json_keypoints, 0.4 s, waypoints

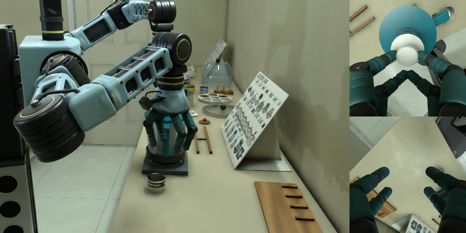R 290 -394 215, 0 0 -100, -50 86 0, 54, tips 19 -35 131, 19 35 131, -19 35 131, -19 -35 131. L 370 -74 286, 1 0 -100, -76 -64 -1, 25, tips 19 20 130, 19 -22 131, -19 -5 131, -19 5 131. Base. Camera 46 -1102 521, 32 90 -31, 94 -33 2
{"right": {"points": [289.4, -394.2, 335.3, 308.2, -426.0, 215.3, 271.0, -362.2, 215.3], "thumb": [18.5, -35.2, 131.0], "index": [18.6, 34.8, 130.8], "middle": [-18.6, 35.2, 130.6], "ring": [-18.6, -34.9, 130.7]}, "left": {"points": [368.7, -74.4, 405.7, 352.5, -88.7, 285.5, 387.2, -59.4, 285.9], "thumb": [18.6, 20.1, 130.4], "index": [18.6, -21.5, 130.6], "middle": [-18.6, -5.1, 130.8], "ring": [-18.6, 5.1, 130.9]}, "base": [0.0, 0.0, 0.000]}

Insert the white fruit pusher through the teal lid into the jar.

{"right": {"points": [289.6, -394.2, 335.2, 308.4, -426.2, 215.2, 271.1, -362.4, 215.1], "thumb": [18.5, -36.0, 131.1], "index": [18.6, 34.9, 130.8], "middle": [-18.6, 35.4, 130.6], "ring": [-18.6, -35.0, 130.7]}, "left": {"points": [369.4, -73.9, 389.2, 358.8, -83.6, 269.0, 382.4, -63.8, 269.3], "thumb": [18.6, 6.5, 125.6], "index": [18.6, -0.7, 122.3], "middle": [-18.6, 16.7, 117.9], "ring": [-18.6, -16.9, 118.0]}}
